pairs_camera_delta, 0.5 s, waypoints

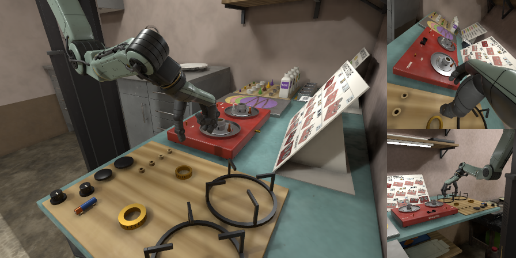R 6 6 589, 5 90 44, 81 -29 51, 74, tips 20 10 149, 30 102 150, 8 103 150, -13 48 80. Base. Camera 373, -4 -90 -43

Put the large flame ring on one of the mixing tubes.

position x=-104 y=+103 z=-124 rotation rx=+0.3 ry=+16.4 rz=+8.1 grip=+1 thumb thumb_x=+0 thumb_y=+0 thumb_z=+0 index index_x=+0 index_y=+0 index_z=+0 middle middle_x=+0 middle_y=+0 middle_z=+0 ring ring_x=+0 ring_y=+0 ring_z=+0 | base forward=+0 left=+0 turn_left=+0.0
